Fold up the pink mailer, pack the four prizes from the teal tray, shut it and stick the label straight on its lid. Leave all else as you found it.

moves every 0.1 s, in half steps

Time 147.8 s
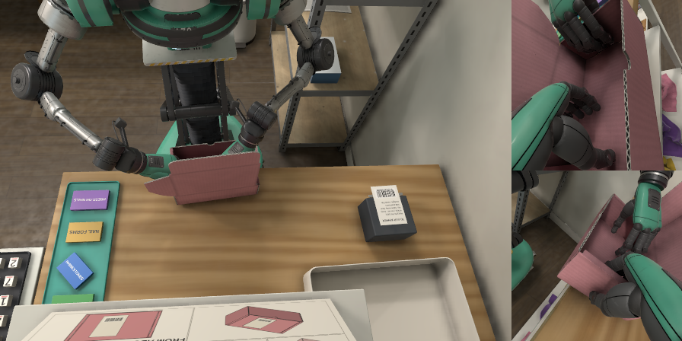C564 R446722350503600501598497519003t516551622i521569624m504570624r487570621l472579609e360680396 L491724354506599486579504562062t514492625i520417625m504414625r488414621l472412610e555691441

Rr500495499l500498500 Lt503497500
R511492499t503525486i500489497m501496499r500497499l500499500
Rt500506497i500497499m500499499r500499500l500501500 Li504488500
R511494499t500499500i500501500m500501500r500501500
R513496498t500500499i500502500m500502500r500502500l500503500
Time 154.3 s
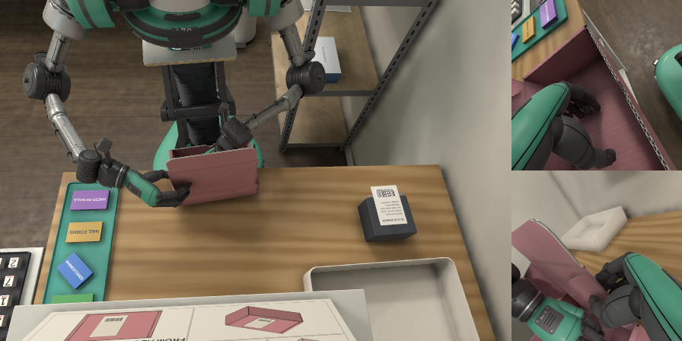C564 R463692333582537544547500412003t516544619i521563624m505562623r487564621l473566609e362685400 L481723355524597507593475526061t515492625i521417625m504415625r488414621l472412610e545689417

Rt503520491i499482494m500494499l500497500 Li500484499
R506496499t504522489i499481493m500493498r500497500l500497500
R509496500t505523488i500480493m500492498r500498500 Li500483499
R509496500t505525487i501479492m500491497r500497500l500497500
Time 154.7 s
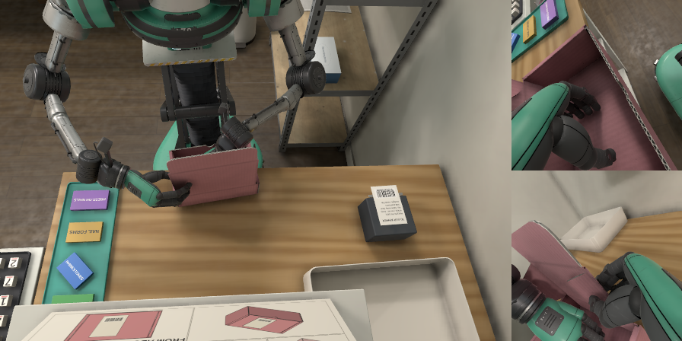C564 R463691332582537543547500412003t515544620i519562624m504561624r487561621l473562609e363685400 L481723355524597507593475526061t515492625i521417626m504415625r488414621l472412610e545689417

Rt505526486i501478492 Li500482498m501496501
Rt506529484i500477491m501490496r500498500l500498500
Li501482498
Rt505530483i499477490m501489496r501494498l500498500 Li501481498
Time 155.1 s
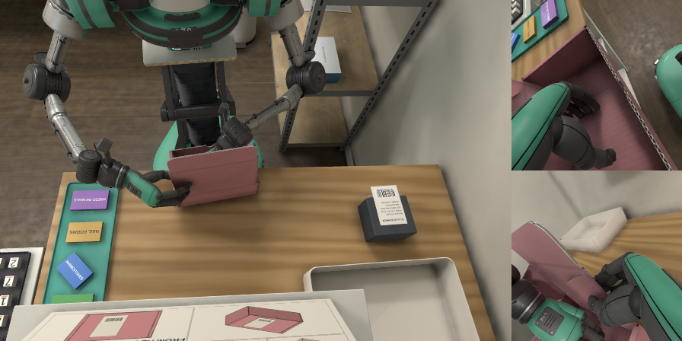C564 R463691332582537543547500412002t516543621i522561625m504560624r487559622l473560609e363685400 L481723355524597507593475526062t515492625i520414625m504414625r488414621l472412610e545689417

hold
hold
Rt504533481m500492496r500497499 Li502487499
Rt504534480 Li502490499
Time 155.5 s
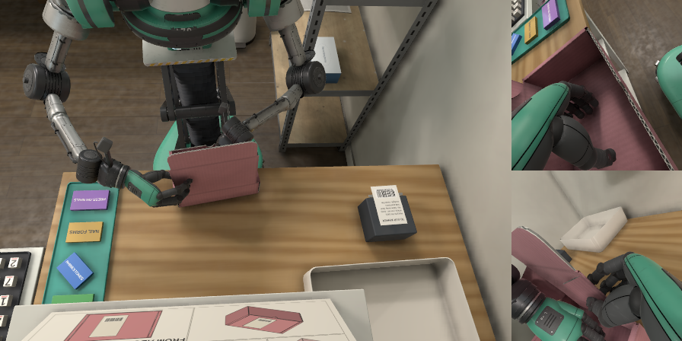C564 R463691332582537543547500412002t517541622i530558624m504558624r488557621l473559609e363685400 L481722355523597506594476526066t515492625i520408625m504413626r488414621l472412610e545689417

Li502493500
Li502494500
Rt504527486m500494497 L504522505t500499500i501498500m500501500r500503500l500501500
R506498499t501510496i496494498m500498499r500499500 L504508505t500493500i501508500m500508500r500508500l500507500
R504498500500496500500t500499500i500501500m500501500r500501500l500501500 L505494506503498492500t500489500i501512501m500512500r500512500l500510500
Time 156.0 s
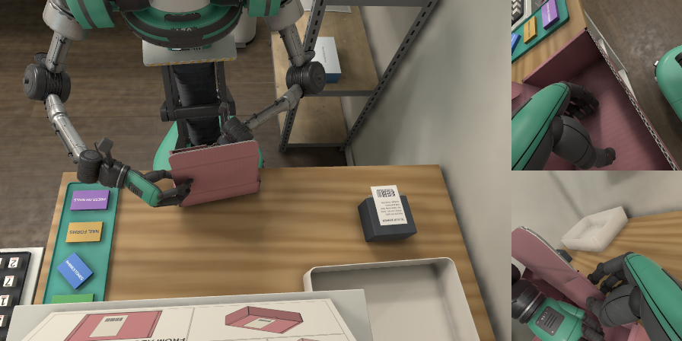C564 R464691332582537544547500412003t517540622i529558625m504558624r487557621l473559609e363685400 L481722356524597508593475526059t515488625i521411625m504417626r488419622l472417610e545689417

R499498498i501501500m500501500r500502500l500502500 L503478505501488493500t500490500i500513501m500512500r500512500l500510499
R496500497t500499500i502502500m500502500r500502500l500503500 L501466506500476496500t500490500i500512500m499513500r500512500l500509499
R495500498499498498500t500499500i501502500m500503500r500503500l500503500 L500468509500466500500t500491500i500512500m499506500r500505500l500510500
R496500500t499493500i498506500m500507500r500507500l500508500 L501474511498458501500t500492499i500513499m500506499r500505500l500505500
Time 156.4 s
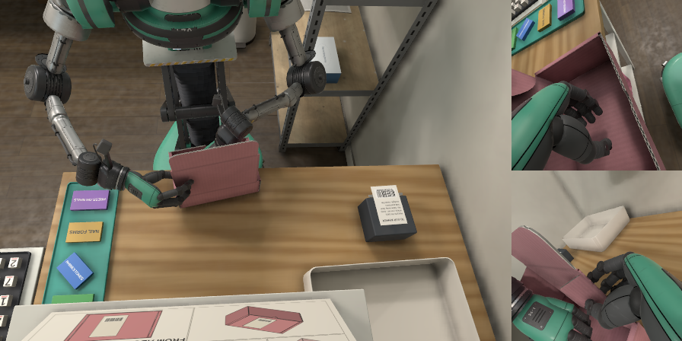C564 R463691332581537545549500413011t517536623i531562625m504562624r487560621l473562609e363685399 L481716357523597512586474544032t515476625i521428626m504431626r488431622l472429609e546689417

R497502499500498500500t498484501i494512500m500513501r500511500l500510500 L501476511496452502500t500496500i500506500m500504500l500504500
R497502499t498476500i492519500m500516501r500517500l500513500 L501478511497452504500t500499499m500502499
R497502499500498500500t498474500i490521499m500514501r500515500l500515500 L502478513497452504500t500493498i500503499m500503499
R496502500t499482499i495509500m500507500r500510500 L502478513499452503500t500499500i500502500m500501500
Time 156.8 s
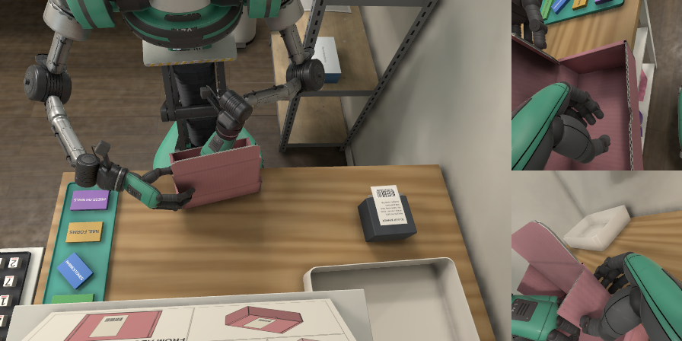C564 R462691332580537547550500413056t515510624i521584625m504579625r487578621l473579610e363685399 L481711360515597517565477573022t515471623i521434625m504434625r488434622l472432609e546692421

R497500499500498500500t500497500i498500500m500503500 L502478513499454503500t500492499i500505499m500503500
R495500498t500505501 L502478513496452502500t501488497i500507498m500504499e483514515
R485500496500498500500t501507501 L506478526494444501500t500502501i500499500m500499500e482518527
R473500495i500499500 L512478539494436501500i500497501
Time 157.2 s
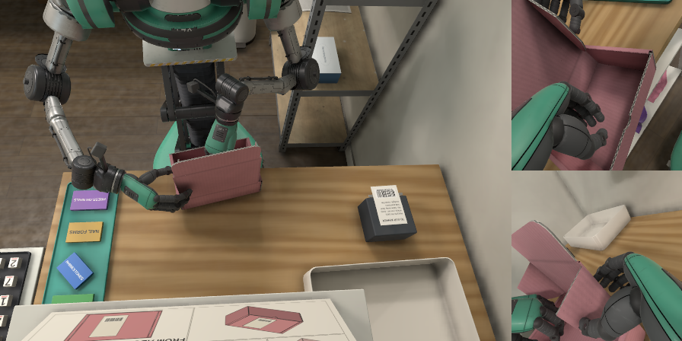C564 R460691331580537548551500414054t515512624i521581625m504580625r487580621l473582609e363685399 L482706364506598518532481593014t516466623i521437624m504436625r488434622l472432609e543695426

R469498495e482488504 L513480545492432502500t499509502
R467498496t500501500 L512488543491434500500
R464500495 L511512532490452498500
R459500498 L508538521488472497500
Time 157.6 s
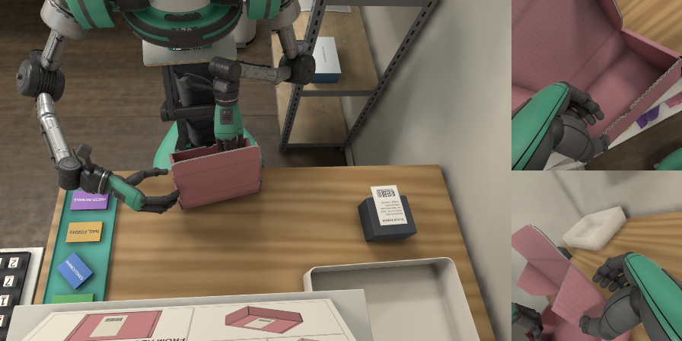C564 R452691330580537547551500414052t515513624i521581625m504580625r487580621l473582609e360683400 L484706372499599511491489599023t515472624i521434625m504434625r488434622l472432609e541698435

R445500500 L505550511488484497500
R434500505499500503500t500497500i500502500m500503500r500504500l500504500 L503548507488490497500t500497500i500503500m500502500r500503500l500503500
R442506508495504513500t500491500i500508500m500509500r500509500l500508499 L503530505t500495500i500505500m500505500r500505500l500505500
R456510510492508524500t500489500i500511500m500511500r500511500l500509498 Li500505500r500505500l500505500
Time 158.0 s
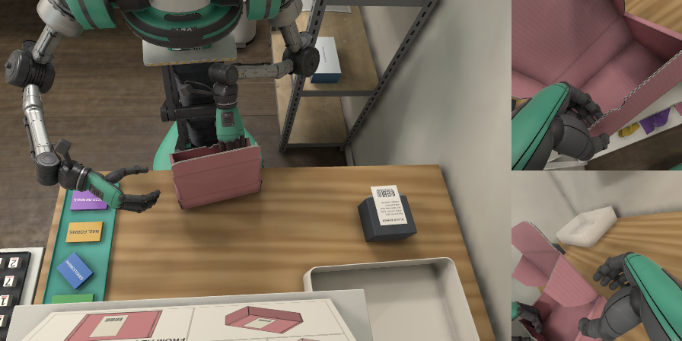C564 R440692331578543545549501413063t515508624i521586625m504586625r487586621l473588609e353679405 L485714373500600504485496599016t515469624i521438625m504437625r488437622l472435609e544697443

R465514510490510529500 Lt500496500i500505500m500505500r500505500l500505500
R467514509491510531500l500504499 Lt500496500i500505500m500505500r500505500l500505500
R465514510491510531500 Lt500496500i500505500m500505500r500505500l500505500
R466514512490510529500 L500500500t500496500i500506500m500505500r500505500l500505500
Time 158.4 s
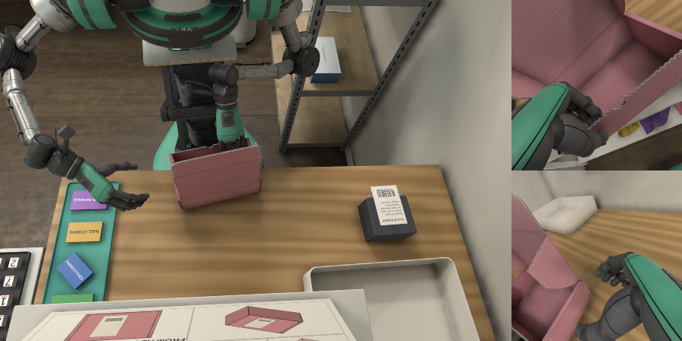C564 R432696333569564535541505409075t515502624i521592625m504592625r487592621l473594607e344670409 L485714373500600504485496599006t515464624i521443626m504443625r488443622l472441609e545697443

R468514511490510529500 Lt500496500i500506500m500505500r500505500l500505500
R468514511491510531500 Lt500496500i500506499m500505500r500505500l501505500
R468514511491510531500 Lt500499500i500502499m500502500r500504500l501504500
R466516512490510529500 L496500497t500493497i499505498m500501499r500505500l500505500
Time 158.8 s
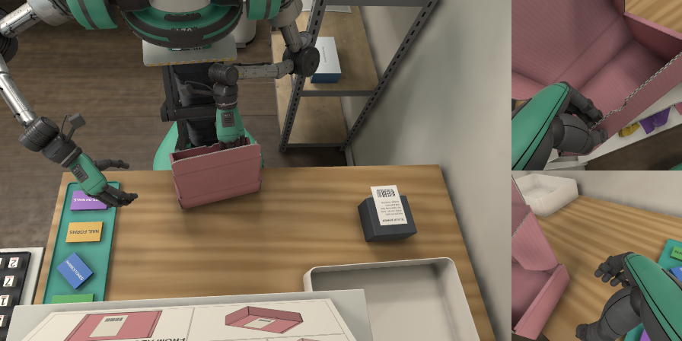C564 R424700335555580525533507406075t515502624i521592625m504592625r487592621l473594608e337659412 L485714373500600504485496599001t515463625i521446626m504448625r487449622l473447609e545697443

R464516513489512532500 L482500477498502501500t501485494i499509496m500502498l500504500
R460518513489514537500 L466500457498506501500t502480492i499512496m501503498
R459520511489514537500 L456500446500506500500i499512495r501503498
R460520513489512537500 L457498443500506500500i499513495m500503498r501503498
